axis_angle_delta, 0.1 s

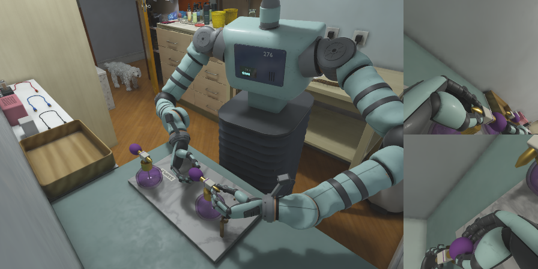R 521 18 123, 22 98 1, 70 -15 -70, 24, tips 12 20 104, 22 56 106, 6 56 106. L 538 110 123, -21 -98 6, -95 22 21, 5, tips 12 -30 105, 20 -49 106, 5 -45 105. Base. Camera 897 349 591, -65 -51 -57, -59 81 -4

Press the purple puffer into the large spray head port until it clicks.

right position: 0.0 0.1 0.0; rotation: 0.76 -0.62 0.18 0.1; gripper: 2.6; thumb: 0.0 -0.1 0.0; index: 0.0 0.2 0.0; middle: 0.0 0.2 0.0
left position: 0.0 -0.1 0.0; rotation: -0.95 0.18 -0.26 0.1; gripper: 0.7; thumb: 0.0 0.1 0.0; index: 0.0 -0.2 0.0; middle: 0.0 -0.1 0.0
base: 0.0 0.0 0.0
